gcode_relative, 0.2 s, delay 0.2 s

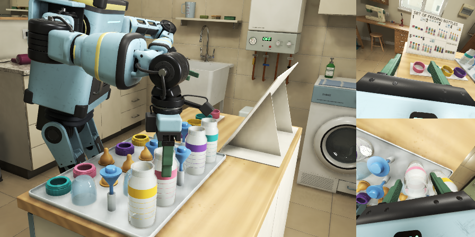R 426 -656 102, -2 -1 -100, 25 -97 1, 74. L 437 117 161, 89 -42 -18, -43 -90 -1, 74. Base. Camera 509 -1300 416, -8 95 -31, 99 10 5

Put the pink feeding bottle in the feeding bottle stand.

T1 G91 G1 X-0.5 Y-0.2 Z-0.4
